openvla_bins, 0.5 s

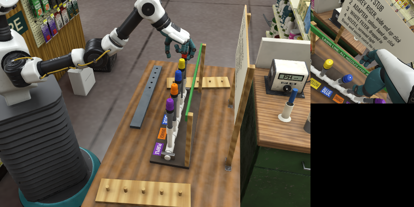R 90 -185 1028, 3 75 66, 99 5 -11, 60, tips 15 9 124, 24 85 125, 6 84 126, -10 40 66, -22 39 59. Base. Camera 906, -3 -76 -65

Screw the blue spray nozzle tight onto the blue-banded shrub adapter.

done
